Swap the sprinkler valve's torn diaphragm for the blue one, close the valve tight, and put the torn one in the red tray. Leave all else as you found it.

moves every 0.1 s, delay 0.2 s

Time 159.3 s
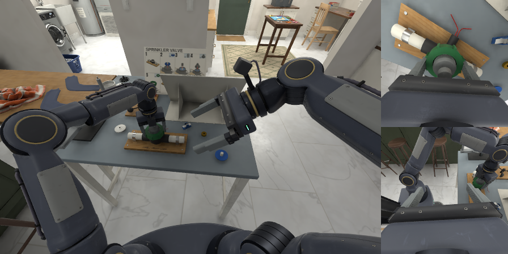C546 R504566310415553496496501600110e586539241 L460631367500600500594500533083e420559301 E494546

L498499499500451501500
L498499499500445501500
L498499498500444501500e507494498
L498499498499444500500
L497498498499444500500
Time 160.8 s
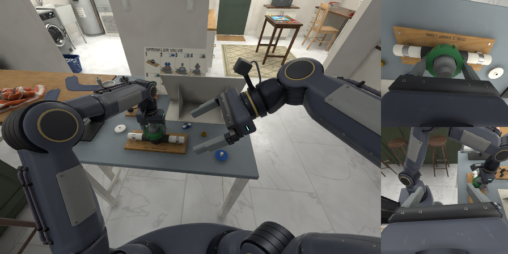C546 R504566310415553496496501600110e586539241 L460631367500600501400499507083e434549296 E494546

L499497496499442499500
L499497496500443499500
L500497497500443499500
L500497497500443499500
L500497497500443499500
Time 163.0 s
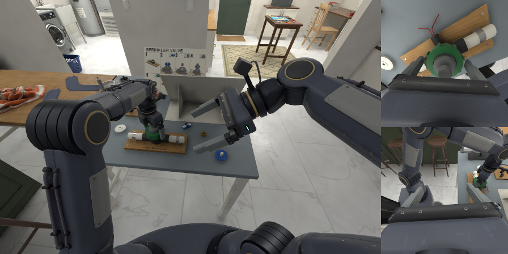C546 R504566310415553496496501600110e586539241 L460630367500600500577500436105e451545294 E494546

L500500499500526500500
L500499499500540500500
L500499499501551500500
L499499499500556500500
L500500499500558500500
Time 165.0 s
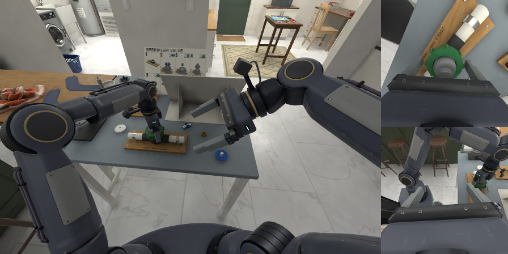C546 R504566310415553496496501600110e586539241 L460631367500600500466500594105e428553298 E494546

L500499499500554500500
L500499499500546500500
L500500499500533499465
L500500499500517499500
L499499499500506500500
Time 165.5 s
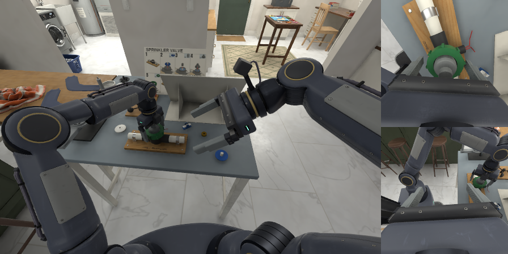C546 R504566310415553496496501600110e586539241 L460631367500600500556500583105e423556300 E494546

hold
L500499499
hold
L499499498500500500500
hold
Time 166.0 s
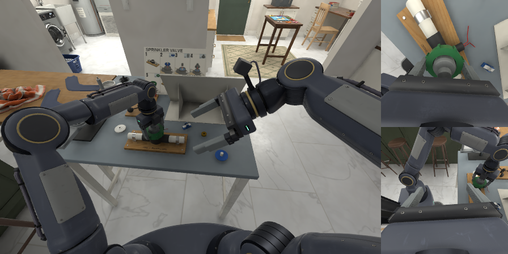C546 R504566310415553496496501600110e586539241 L460631367500600500564500577083e422557300 E494546

L499499498500498500500
L499499498500488500500
L499499498500474500500
L499499498500459500500
L499499498500448500500
L499499498500442500500
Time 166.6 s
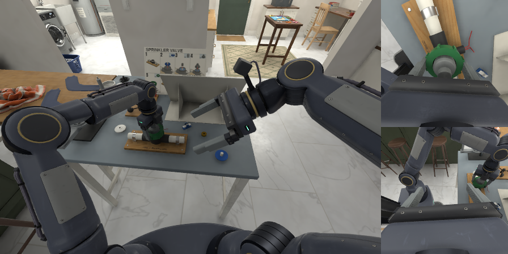C546 R504566310415553496496501600110e586539241 L460631367500600500543500590083e423556300 E494546

L499498498500440500500
L499498498500441500500
L499498498500440500500e509495497
L499498498499440500500
L499498498499439500500
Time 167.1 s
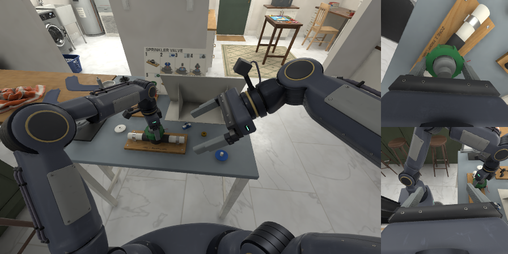C546 R504566310416553496496501600110e586539241 L460631367500600500453500588083e429552298 E494546

L499498498500440500500
L499498498499439500500
L499498497499440500500
L499497498500441500500
L499497498500440500500
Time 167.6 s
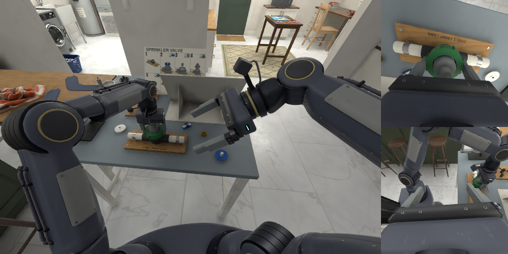C546 R504566310415553496496501600110e586539241 L460630367500600500401500490083e435549296 E494546

L499497498500439500500
L499497498500441500500
L499497498500441500500
L499497498500441500500
L499497498500441500500
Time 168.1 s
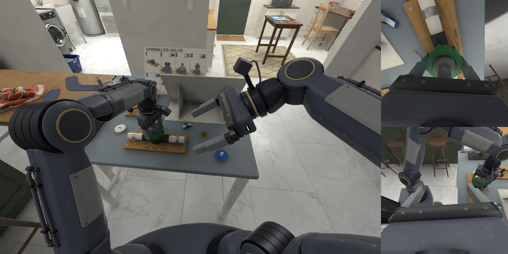C546 R504566310415553496496501600110e586539241 L460630367500600500462500407083e442547295 E494546

L499497498500441500500
L499496498500443500500e511498498
L499496498500453500500
L498496498500467500500
L498496498500480500500
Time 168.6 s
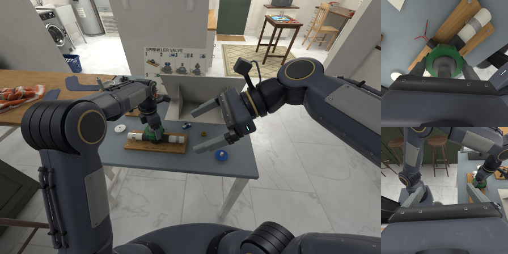C546 R504566310415553496496501600110e586539241 L460630367500600500553500415083e449545293 E494546

hold
hold
hold
L499496498500499500522
hold
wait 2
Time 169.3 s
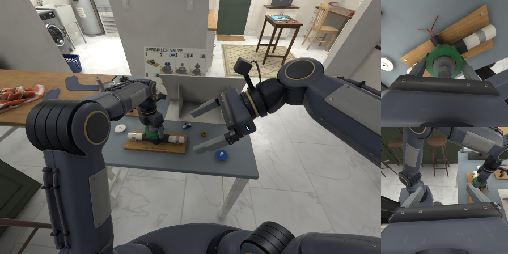C546 R504566310415553496496501600110e586539241 L460630367500600500577500436083e451545293 E494546

L499499499
hold
L499500499500507500500
L500500499500519500500
L500499499500533500500
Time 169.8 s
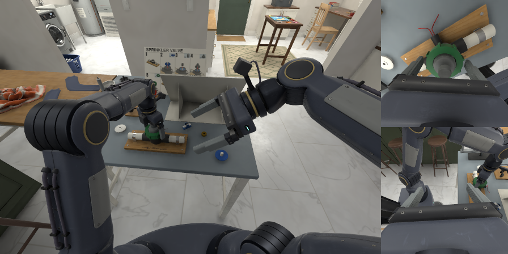C546 R504566310415553496496501600110e586539241 L460630367500600500577500436105e451545293 E494546

L500499499500546500500
L500499499500554500500
L500500499500558500500
L500500499500559500500
L500500499500559499500
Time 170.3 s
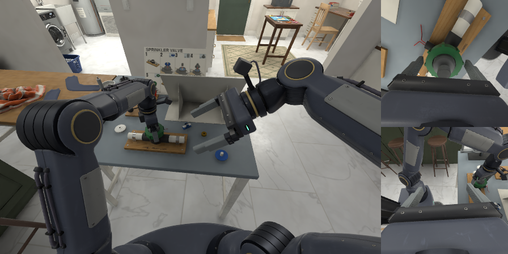C546 R504566310415553496496501600110e586539241 L460630367500600500522500402105e446546294 E494546

L499500499500559499500
L499499499500559500500
L500499499500559500500
L500499499500558500500
L500500499500559500500
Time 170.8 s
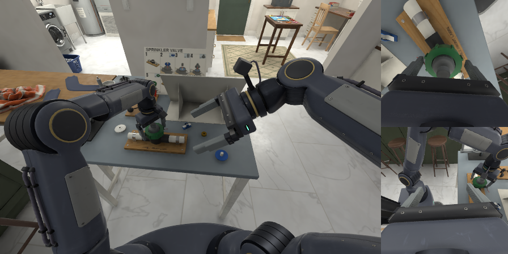C546 R504566310415553496496501600110e586539241 L460630367500600500424500435105e439547295 E494546

L500500499500558500500
L500500499500557500500
L500500499500559500500
L500500499500560500500e485508504
L500500499500560500500
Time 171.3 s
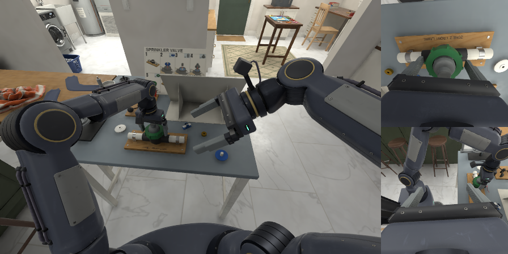C546 R504566310415553496496501600110e586539241 L460630367500600500406500535105e433550297 E494546

L499500499500559500500
L500499499500558500500
L500499499500558500500
L500500499500557500500
L500500499500550500500
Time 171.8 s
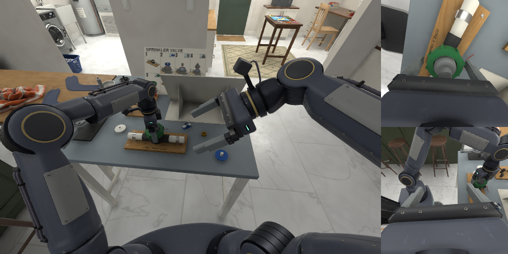C546 R504566310415553496496501600110e586539241 L460630367500600500487500599105e426554298 E494546

L500500499500540499500
L500499499500525499465
L499499499500511500500
hold
hold
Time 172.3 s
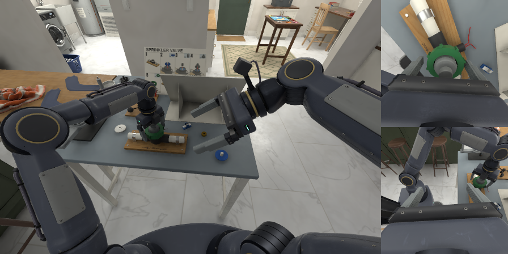C546 R504566310415553496496501600110e586539241 L460630367500600500560500580105e422556300 E494546

hold
hold
L499499498500493500500
L499499498500481500500
L499499498500466500500
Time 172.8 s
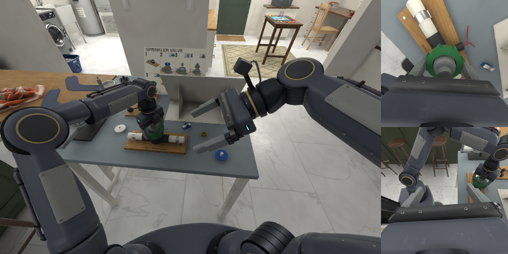C546 R504566310415553496496501600110e586539241 L460630367500600500564500577083e422557300 E494546

L499499498500453500500
L499499498500444500500
L499499498500442500500
L499498498500439500500
L498498498499441500500e508495498
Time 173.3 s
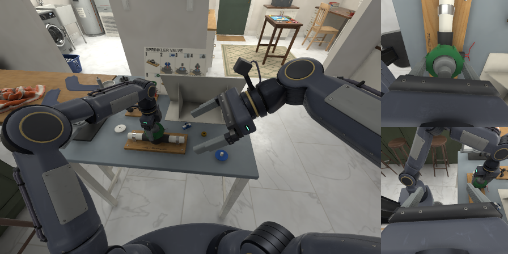C546 R504566310415553496496501600110e586539241 L460630367500600500505500600083e426554299 E494546

L498498497499440500500
L499498497499440500500
L499498497499439500500
L499498497499441500500
L499498497499440500500
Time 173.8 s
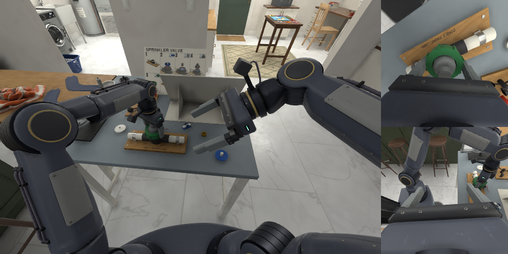C546 R504566310415553496496501600110e586539241 L460630367500600500420500560083e431551297 E494546

L499498497499440500500
L499497497500439500500
L499497497500440500500
L499497497500439500500
L499497497500440500500
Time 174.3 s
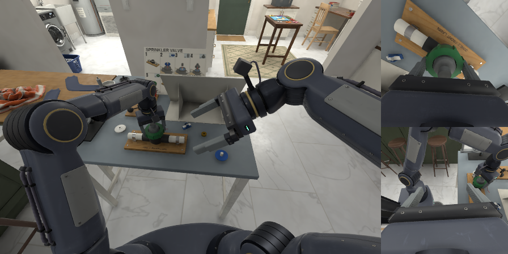C546 R504566310415553496496501600110e586539241 L460630367500600500414500450083e438548295 E494546

L499497497500440500500
L499497498500441500500
L499497498500440500500e511498498
L499496498500440500500
L499496498500447500500
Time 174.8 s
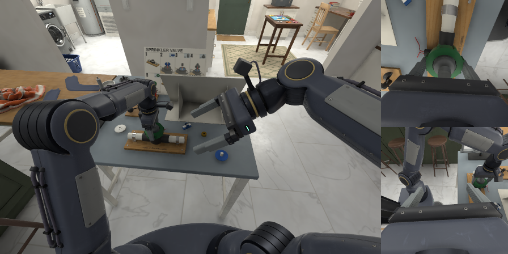C546 R504566310415553496496501600110e586539241 L460630367500600500492500400083e445546294 E494546

L499496498500460500500
L499496498500473500500
L499496498500488500500
L499496498500496500500
hold
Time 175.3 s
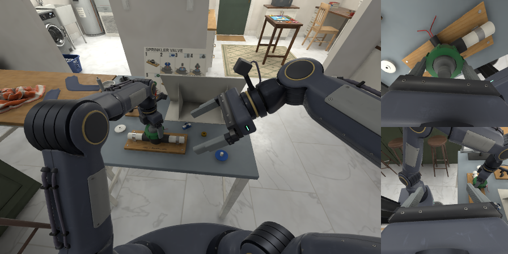C546 R504566310415553496496501600110e586539241 L460630367500600500573500431083e451545293 E494546

hold
L499497498500499500522
hold
hold
L499497499
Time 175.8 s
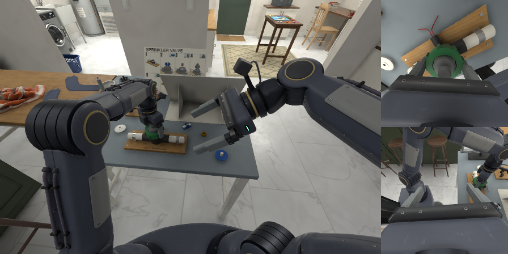C546 R504566310415553496496501600110e586539241 L460630367500600500576500436084e451545293 E494546

hold
hold
L500500499500507500500
L500500499500518500500
L500499499500533500500
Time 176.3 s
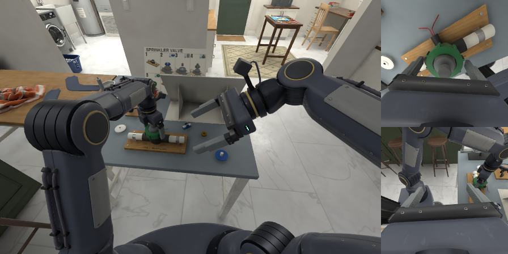C546 R504567310415553496496501600110e586539241 L460629367500600500576500435105e451545293 E494546

L499499499500547500500
L500499499500555499500
L500500499500557499500
L500500499500559500500
L499500499500559500500
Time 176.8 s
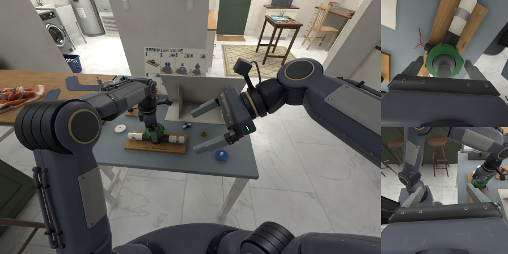C546 R504566310415553496496501600110e586539241 L460629367500600500512500401105e446546294 E494546

L499499499500559500500
L500499499500559499500
L500500499500559499500
L500500499500558500500
L500499499501558500500
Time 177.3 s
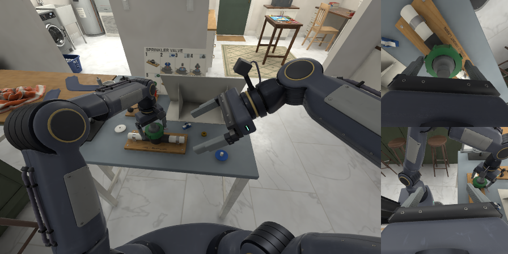C546 R504566310415553496496501600110e586539241 L460629367500600500418500443105e439547295 E494546

L500499499500559500500
L499500499500558500500
L500500499500559500500
L500500499500558500500e486508504
L500500499500559500500
